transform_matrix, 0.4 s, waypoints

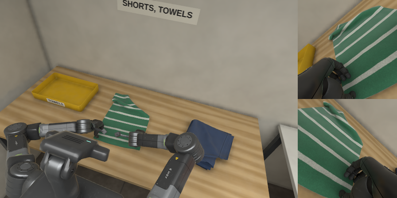R 517 -16 17, 1 0 -100, 99 13 1, 32, tips 15 24 123, 21 71 125, 4 72 124, -13 70 122, -27 72 109. L 485 226 16, 1 0 -100, -99 -12 -1, 32, tips 15 -24 124, 21 -71 125, 4 -72 125, -13 -70 122, -28 -72 109. Base. Camera -97 -243 1010, 70 21 -69, 35 -93 8
right matrix: -0.127 0.992 0.012 0.517 0.992 0.127 0.003 -0.016 0.002 0.012 -1.000 0.017; gripper: 0.032; thumb: 0.015 0.024 0.123; index: 0.021 0.071 0.125; middle: 0.004 0.072 0.124; ring: -0.013 0.070 0.122; little: -0.027 0.072 0.109
left matrix: 0.121 -0.993 0.013 0.485 -0.993 -0.121 0.000 0.226 0.001 -0.013 -1.000 0.016; gripper: 0.032; thumb: 0.015 -0.024 0.124; index: 0.021 -0.071 0.125; middle: 0.004 -0.072 0.125; ring: -0.013 -0.070 0.122; little: -0.028 -0.072 0.109
base: 0.000 0.000 0.000

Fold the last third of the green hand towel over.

right matrix: -0.127 0.992 0.023 0.516 0.992 0.127 -0.001 -0.016 -0.004 0.022 -1.000 0.014; gripper: 0.005; thumb: 0.016 0.040 0.121; index: 0.021 0.059 0.124; middle: 0.004 0.064 0.123; ring: -0.013 0.063 0.122; little: -0.027 0.064 0.109
left matrix: 0.121 -0.992 0.027 0.485 -0.993 -0.120 0.008 0.226 -0.005 -0.028 -1.000 0.014; gripper: 0.006; thumb: 0.016 -0.039 0.122; index: 0.021 -0.060 0.124; middle: 0.004 -0.064 0.124; ring: -0.013 -0.063 0.122; little: -0.028 -0.065 0.109
